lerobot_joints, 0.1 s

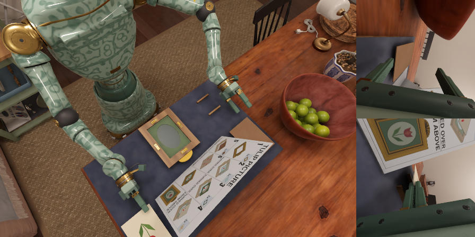R joints 48 14 -24 58 -20 -18 145, 782 -257 72, 98 0 -20, 20 0 98, 2. L joints 78 51 -96 81 -12 -39 32, 722 347 100, 96 0 -28, 28 -2 96, 99. Torso joints 252. Base. Camera 833 -159 886, -30 27 -91, 63 77 2
{"right_j1.pos": 47.8, "right_j2.pos": 13.8, "right_j3.pos": -23.9, "right_j4.pos": 57.8, "right_j5.pos": -19.9, "right_j6.pos": -17.6, "right_j7.pos": 144.9, "right_grip.pos": 2, "left_j1.pos": 78.3, "left_j2.pos": 50.8, "left_j3.pos": -96.2, "left_j4.pos": 81.0, "left_j5.pos": -12.5, "left_j6.pos": -38.5, "left_j7.pos": 32.0, "left_grip.pos": 90, "t1.pos": 252.1, "forward.pos": 0.0, "left.pos": 0.0, "turn_left.pos": 0.0}

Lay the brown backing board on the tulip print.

{"right_j1.pos": 47.8, "right_j2.pos": 13.9, "right_j3.pos": -24.0, "right_j4.pos": 58.0, "right_j5.pos": -19.8, "right_j6.pos": -17.8, "right_j7.pos": 144.9, "right_grip.pos": 0, "left_j1.pos": 78.2, "left_j2.pos": 50.8, "left_j3.pos": -96.2, "left_j4.pos": 81.1, "left_j5.pos": -12.5, "left_j6.pos": -38.5, "left_j7.pos": 32.1, "left_grip.pos": 90, "t1.pos": 252.1, "forward.pos": 0.0, "left.pos": 0.0, "turn_left.pos": 0.0}
